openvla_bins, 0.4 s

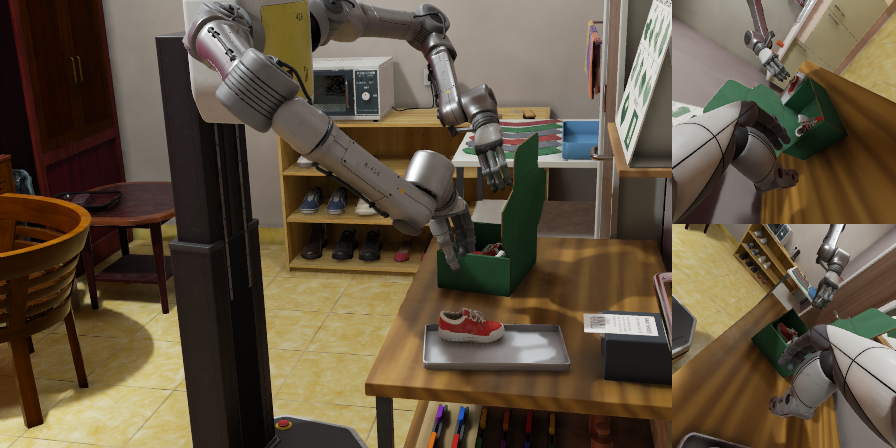R 228 63 1597, 28 90 32, 25 -40 88, 49, tips 13 18 134, 25 84 135, 7 83 136, -11 84 132. L 381 -93 1968, 33 94 0, 25 -9 96, 40, tips 14 -22 134, 25 -79 135, 6 -78 135, -12 -79 131. Base. Camera 673, -5 -95 -30

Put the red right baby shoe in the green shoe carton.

131 159 62 119 103 123 120 128 128 128 128 128 128 128 128 128 128 128 128 128 128 128 128 128 128 99 128 128 128 128 128 128 128 128 128 128 128 128 128 128 128
